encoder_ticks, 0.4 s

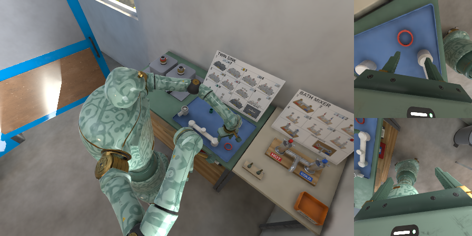R joints 129 48 -88 120 -103 125 -148, 366 -189 381, 0 0 -100, 0 -100 0, 110. L joints 90 12 -97 58 116 -94 4, 597 98 90, 0 0 -100, -94 -33 0, 65. Torso joints 306. Base. Camera 367 -426 1067, -8 56 -83, 100 10 -3
3519,2595,1042,3417,875,3468,359,110,3075,2188,944,2703,3368,979,2090,65,306,0,0,2048

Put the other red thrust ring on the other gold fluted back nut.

3518,2597,1039,3414,873,3467,354,110,3074,2183,944,2692,3369,979,2085,65,306,12,-17,2063
